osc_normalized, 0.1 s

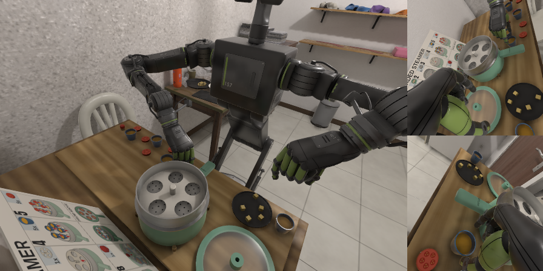R 395 -28 899, 0 0 -100, 19 98 0, 39, tips 15 10 124, 15 83 126, 6 43 74, -10 40 66, -21 40 59. L 408 313 1068, 2 -1 -100, -50 86 -1, 39, tips 15 -10 124, 15 -84 125, 6 -43 74, -10 -40 66, -21 -39 59. Base. Camera 772 302 1378, -67 -45 -59, -60 80 8

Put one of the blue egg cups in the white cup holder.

[0.001, 0.002, -0.044, 0.000, 0.000, 0.000, 0.19, 0.000, 0.000, 0.000, 0.000, 0.000, 0.000, 0.000, 0.000, 0.000, 0.000, 0.000, 0.000, 0.000, 0.000, 0.000, 0.000, 0.000, 0.000, 0.000, 0.000, 0.000, 0.19, 0.000, 0.000, 0.000, 0.000, 0.000, 0.000, 0.000, 0.000, 0.000, 0.000, 0.000, 0.000, 0.000, 0.000, 0.000, 0.000, 0.000, 0.000]
